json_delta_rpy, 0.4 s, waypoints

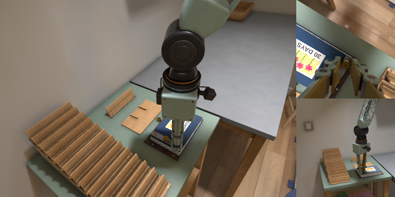R 762 190 66, 0 0 -100, -22 98 0, 25. Base. Camera 664 544 574, 36 -66 -66, -90 -42 -7

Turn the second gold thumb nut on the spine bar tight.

{"arm": {"position": {"x": -0.1, "y": 0.0, "z": 0.2}, "rotation": {"roll": 0.0, "pitch": 0.0, "yaw": 38.0}}, "base": {"forward": -0.1, "left": 0.0, "turn_left": 0.0}}
